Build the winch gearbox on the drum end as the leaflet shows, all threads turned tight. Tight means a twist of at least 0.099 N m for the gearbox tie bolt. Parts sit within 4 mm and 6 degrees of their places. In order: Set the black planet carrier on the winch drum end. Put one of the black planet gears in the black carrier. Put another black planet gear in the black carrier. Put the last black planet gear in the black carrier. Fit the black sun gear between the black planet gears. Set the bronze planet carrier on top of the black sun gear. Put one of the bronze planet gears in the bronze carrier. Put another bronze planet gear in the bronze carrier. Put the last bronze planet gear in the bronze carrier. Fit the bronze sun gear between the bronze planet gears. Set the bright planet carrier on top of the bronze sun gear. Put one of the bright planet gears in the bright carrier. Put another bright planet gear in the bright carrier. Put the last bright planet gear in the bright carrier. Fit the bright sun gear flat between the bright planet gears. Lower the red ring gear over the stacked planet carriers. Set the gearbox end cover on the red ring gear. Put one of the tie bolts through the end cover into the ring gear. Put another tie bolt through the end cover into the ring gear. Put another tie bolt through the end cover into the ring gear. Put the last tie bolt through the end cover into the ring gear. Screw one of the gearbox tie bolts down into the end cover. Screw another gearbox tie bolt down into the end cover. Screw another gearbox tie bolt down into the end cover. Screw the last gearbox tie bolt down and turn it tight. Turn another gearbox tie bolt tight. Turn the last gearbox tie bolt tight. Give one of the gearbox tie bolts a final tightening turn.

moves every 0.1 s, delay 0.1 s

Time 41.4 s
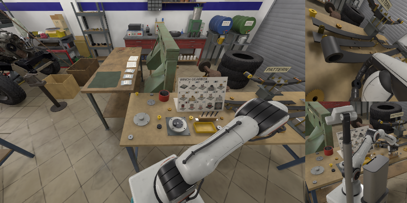C543 R694683368500600500577500564008t524545653i525587655m509562602r486558591l470556582e590569303

Rt502517494i503484494m500500496r500500496l501501497
Rm500500496r500500496l501501497
Rm500500496r500501496l500501497
Rt502517493i502484493m500500496r499501496l500500497
Rm500500496r499501496l500501497
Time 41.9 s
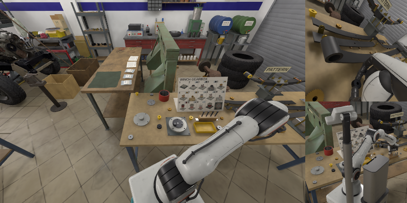C543 R694683368500600500577500564007t525546654i526587655m509562595r486558584l470558577e590569303

R498496499m500500496r499501496l500501497
R498485499
R497469500i503484492m500502498r500502498l500501498
R493456500500501500500
R481455501500503500500
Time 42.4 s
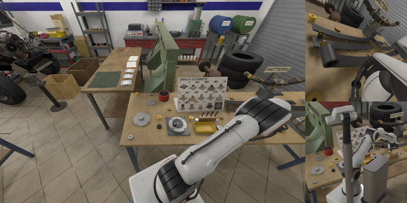C543 R693677368500600500577500564007t525546654i525587656m509562590r486559580l469559573e587566302

R466463502500505500500
R454473503500507501500
R450480503499507501500
R449483504499507501500
R447484504499508501500
